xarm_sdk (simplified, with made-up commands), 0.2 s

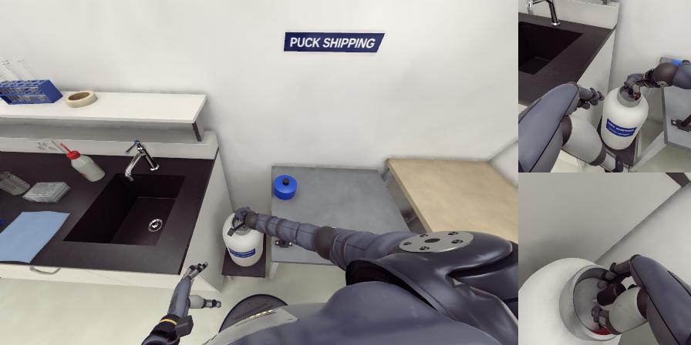R 528 -87 442, 1 1 -100, 98 20 1, 27, tips 16 28 123, 23 71 125, 6 70 124, -10 40 64, -21 39 58. L 262 81 671, 11 -63 -77, -98 -18 0, 96, tips 15 12 123, 21 -106 124, 4 -106 125, -13 -107 122, -28 -104 102. Base. Head -21 49. Camera 124 -28 1300, 61 -24 -75, -36 -93 0
right.set_servo_cartesian([527.6, -86.7, 442.0, 179.3, -0.2, 101.4])
right.set_gripper_position(236)
right.move_thumb(15.6, 28.4, 123.4)
right.move_index(23.5, 70.6, 125.3)
right.move_middle(6.4, 69.7, 124.3)
right.move_ring(-9.7, 39.8, 64.1)
right.move_little(-21.3, 38.8, 58.2)
left.set_servo_cartesian([262.3, 80.8, 671.3, 179.9, -39.8, -79.6])
left.set_gripper_position(850)
left.move_thumb(15.0, 12.0, 123.1)
left.move_index(21.1, -105.7, 124.2)
left.move_middle(4.0, -106.2, 125.3)
left.move_ring(-12.5, -106.9, 121.5)
left.move_little(-28.2, -104.4, 102.2)
base.move(0.0, 0.0, 0.0)
head.move(-21.1, 48.9)

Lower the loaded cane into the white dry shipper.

right.set_servo_cartesian([526.7, -91.8, 474.9, 179.6, -0.1, 101.4])
right.set_gripper_position(426)
right.move_thumb(14.6, 13.4, 124.4)
right.move_index(23.5, 77.6, 125.3)
right.move_middle(6.4, 78.7, 125.3)
right.move_ring(-9.7, 39.8, 66.1)
right.move_little(-21.0, 38.7, 60.0)
left.set_servo_cartesian([261.7, 80.4, 671.6, 180.0, -39.8, -79.7])
base.move(-0.3, 0.0, 0.0)
